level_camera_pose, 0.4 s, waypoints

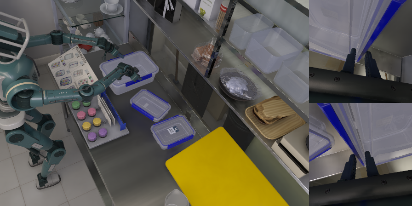R 48 1372 1395, 51 75 42, -55 -9 83, 21. L -88 1373 1603, 62 72 30, -54 12 83, 22. Base. Camera 1508, 9 76 65, 99 -11 0
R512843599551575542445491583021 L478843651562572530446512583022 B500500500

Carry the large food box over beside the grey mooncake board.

R507808593552575541447492584010 L474808644562573529446512584010
